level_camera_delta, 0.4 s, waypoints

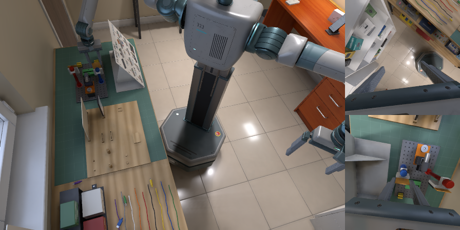R -439 1006 1027, -2 100 6, -96 0 -29, 51. L 519 710 281, 0 100 0, -87 0 48, 128. Base. Camera 1928, 4 84 54, 100 -5 0

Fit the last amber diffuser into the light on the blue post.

R500526500500500500496 L500500500 B500500500
